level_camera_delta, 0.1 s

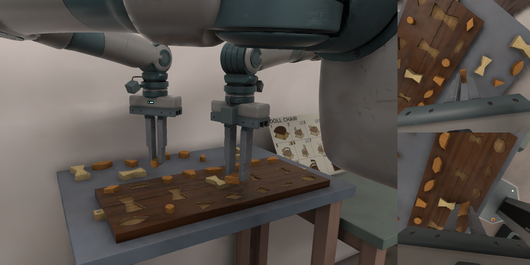R 89 256 664, 0 100 0, 71 0 -71, 27. L -110 256 781, 0 100 1, -93 0 36, 16. Base. Camera 318, 0 23 97, 100 0 0

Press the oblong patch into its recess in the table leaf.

R494501486500500500489 L486498461499540499491 B500500500
